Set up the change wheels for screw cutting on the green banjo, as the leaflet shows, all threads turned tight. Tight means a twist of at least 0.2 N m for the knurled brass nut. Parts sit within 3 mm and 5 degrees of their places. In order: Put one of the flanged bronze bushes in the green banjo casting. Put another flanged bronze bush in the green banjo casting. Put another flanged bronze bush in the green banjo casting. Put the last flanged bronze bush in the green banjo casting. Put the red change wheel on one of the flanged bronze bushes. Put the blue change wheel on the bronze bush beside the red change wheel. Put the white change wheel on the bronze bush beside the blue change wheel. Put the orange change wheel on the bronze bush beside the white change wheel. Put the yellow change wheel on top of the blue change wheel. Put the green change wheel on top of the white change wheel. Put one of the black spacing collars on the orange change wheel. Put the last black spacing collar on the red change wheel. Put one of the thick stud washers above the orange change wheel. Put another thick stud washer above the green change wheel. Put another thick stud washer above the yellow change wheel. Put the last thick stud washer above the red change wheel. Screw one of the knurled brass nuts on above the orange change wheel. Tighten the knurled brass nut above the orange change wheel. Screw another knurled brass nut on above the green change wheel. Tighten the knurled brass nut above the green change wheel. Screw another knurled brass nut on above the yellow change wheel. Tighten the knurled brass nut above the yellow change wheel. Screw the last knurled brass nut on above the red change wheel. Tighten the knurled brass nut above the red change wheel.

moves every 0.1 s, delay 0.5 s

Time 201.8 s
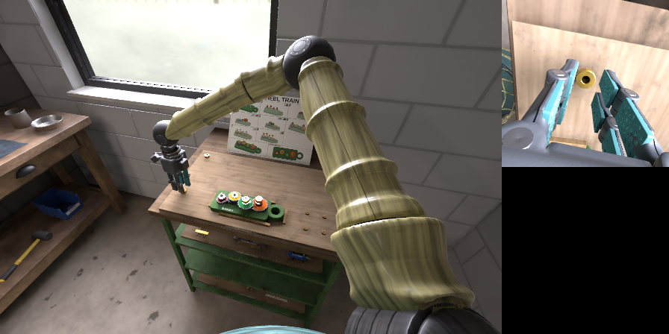C541 R432658405500600500538500592037e532539381 E471540

hold
R500499500501500500462
hold
hold
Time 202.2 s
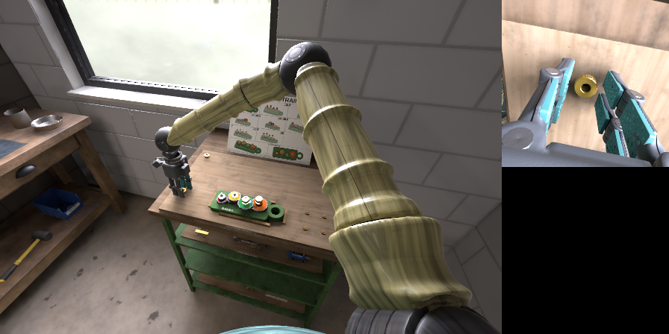C541 R432661405500600500538500592038e531541382 E471540

hold
R500499500
R500491500
R500481500500498500500
R500473499500488500500
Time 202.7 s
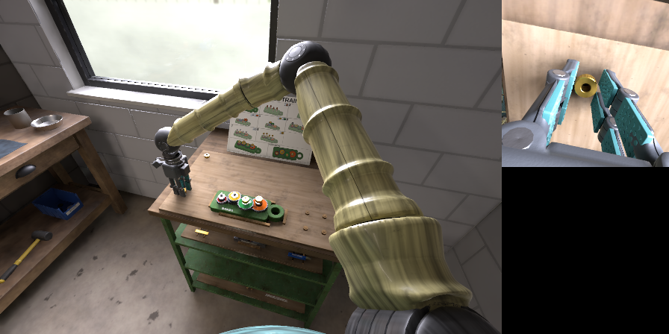C541 R432661405500600500538499592022e531540381 E471540

R502469498500475500500
R507469497499464500500
R513473497499457500500
R520479495500454500500
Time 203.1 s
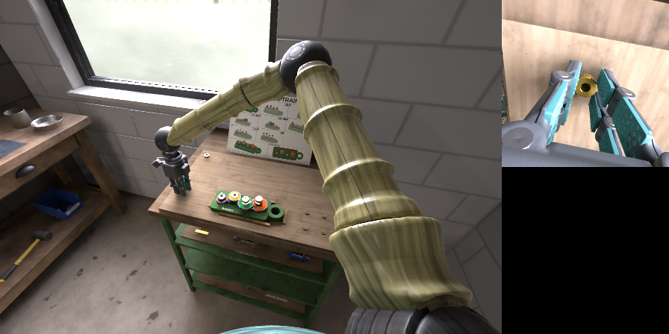C541 R432657405500600501537499593022e532538381 E471540

R525485493500454500500
R528491492500455500500
R529496491499454499500
R530499491499454499500
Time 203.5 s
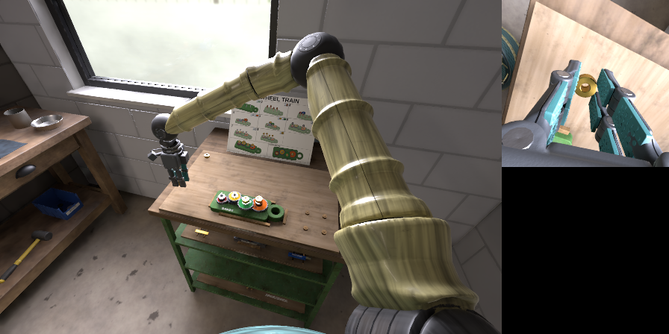C541 R434646404500600500496500600022e542536381 E471540

R530501492500454499500
R530500492500454500500
R530499491500454500500
R530500491500454500500
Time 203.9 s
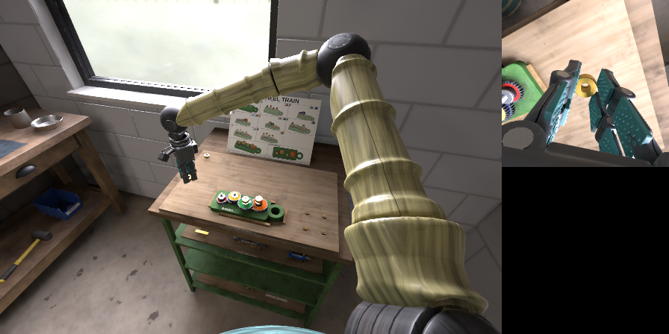C541 R447640401499600500426499567022e557537381 E471540

R530500491500453499500
R530500491499454499500
R530500491500455499500
R530500491500454500500
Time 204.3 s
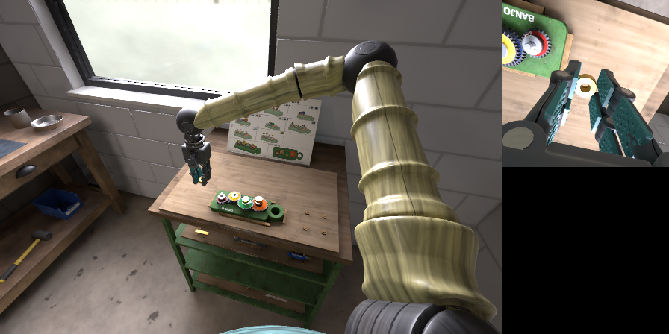C541 R460640397499600500400499503022e572541380 E471540

R529501492500455500500
R524506493500462499500
R517510494500471499500
R509507497500484499500
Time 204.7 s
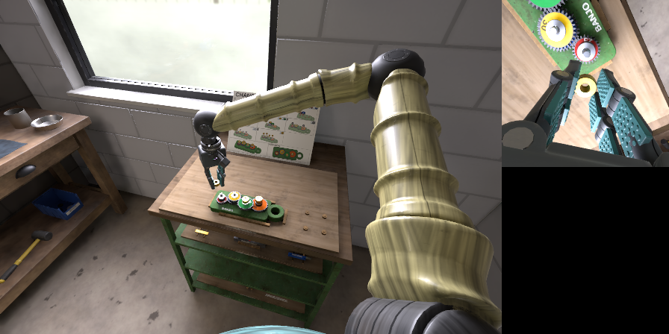C541 R474640393500600500422500437022e587545377 E471540

hold
hold
R499500499500500500500
hold
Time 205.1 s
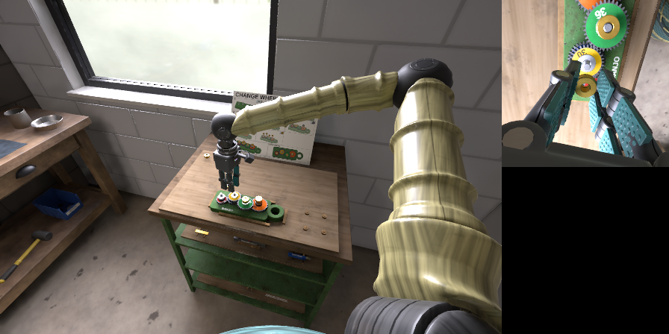C541 R484642391500600500465500406022e598549374 E471540

R500504500
R500507499
R499510499
R499510499500502500500
